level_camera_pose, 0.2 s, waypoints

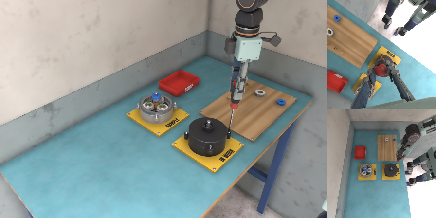R 221 488 746, -1 100 0, 10 0 -99, 32. Base. Camera 1583, -1 60 80, 100 1 0
R555622436499600500510500401032 B500500500

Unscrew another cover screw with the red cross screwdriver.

R555623437499600500540500408000
